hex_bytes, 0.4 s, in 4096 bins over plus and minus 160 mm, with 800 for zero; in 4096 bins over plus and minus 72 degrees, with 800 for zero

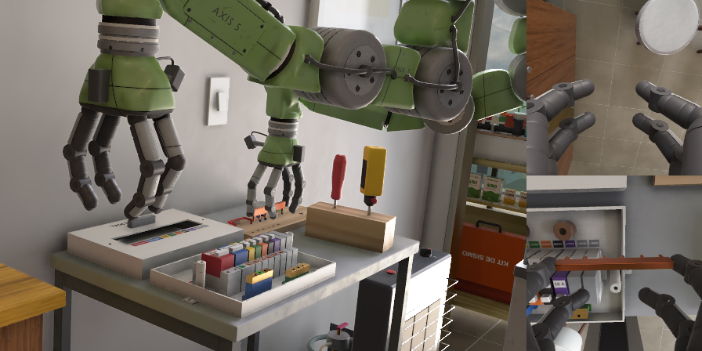R 55 361 1398, 0 100 1, 59 -1 81, 104, tips 19 -61 146, 18 60 146, -18 33 146, -18 -34 146. L -131 188 718, 0 100 0, 87 0 -50, 39, tips 18 28 146, 18 -27 146, -18 -27 146, -18 28 147. Base. Camera 1313, 2 21 98, 100 -8 0

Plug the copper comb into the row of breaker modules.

56C4666CA80080080048980077C7FD8008B88068008AE80580074C808800800800800800800B1F800800800800800800800800800800800800800800800
